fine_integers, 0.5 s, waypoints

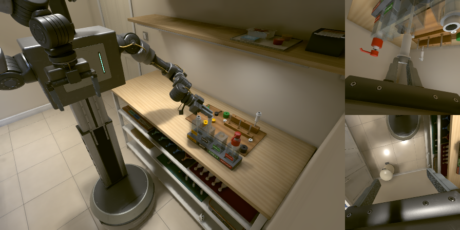R 373 -103 510, 0 0 -100, 0 100 0, 110. L 507 444 240, 64 52 -57, -63 77 0, 20. Base. Camera 947 -195 819, -60 51 -61, 66 75 -2
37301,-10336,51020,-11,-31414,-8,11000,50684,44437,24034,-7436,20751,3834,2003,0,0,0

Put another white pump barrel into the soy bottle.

37317,-10298,51018,-11,-31411,-4,11000,50767,44315,19727,-7426,20771,3823,1342,8,0,-3
